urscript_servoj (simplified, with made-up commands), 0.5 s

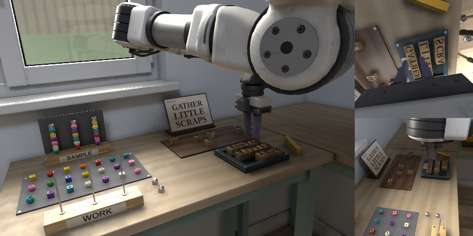R joints -1 99 103 116 87 75 -1, 493 -359 59, 0 1 -100, -93 37 0, 30. Torso joints 633. Base. Camera 129 339 336, 67 -69 -27, -72 -69 -6
servoj([-0.0171, 1.7334, 1.7979, 2.0176, 1.5149, 1.3045, -0.0242])
rq_move(186)
set_torso([0.633])
set_base([0.000, 0.000, 0.0000])

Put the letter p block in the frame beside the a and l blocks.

servoj([0.1459, 1.6776, 1.8006, 1.6004, 1.4661, 1.3467, 0.2515])
rq_move(167)
set_base([0.000, 0.000, 0.0001])
